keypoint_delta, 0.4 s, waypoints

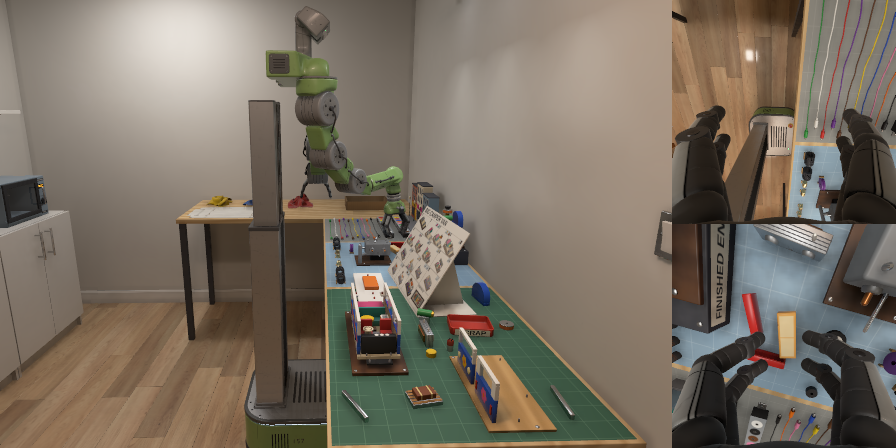R 271 513 1941, 10 99 3, -95 10 -30, 41, tips 18 -28 147, 18 28 146, -18 28 147, -18 -28 146. L -103 402 2283, 0 100 -1, 100 0 5, 126, tips 18 74 147, 18 -74 147, -18 -74 147, -18 74 147. Base. Camera 1407, 0 24 97, 100 0 0

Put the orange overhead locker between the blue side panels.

R499572504508498505501501500i500500500m500500500r500500500 L500500499 B500500500
